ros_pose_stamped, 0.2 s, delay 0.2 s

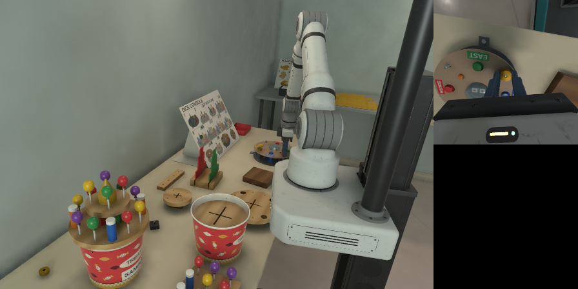R 123 -473 68, 1 0 -100, -3 100 0, 22. Base. Camera 196 877 642, 17 -91 -39, -98 -20 4
pose: {position: {x: 0.1230, y: -0.4731, z: 0.0678}, orientation: {x: -0.015, y: 1.000, z: 0.000, w: 0.003}}
gripper: {position: 0.0224}
base: {forward: 0.0000, left: 0.0000, turn_left: 0.000}

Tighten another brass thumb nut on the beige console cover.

pose: {position: {x: 0.1230, y: -0.4732, z: 0.0679}, orientation: {x: -0.009, y: 1.000, z: 0.000, w: 0.002}}
gripper: {position: 0.0374}
base: {forward: 0.0000, left: 0.0000, turn_left: -0.001}
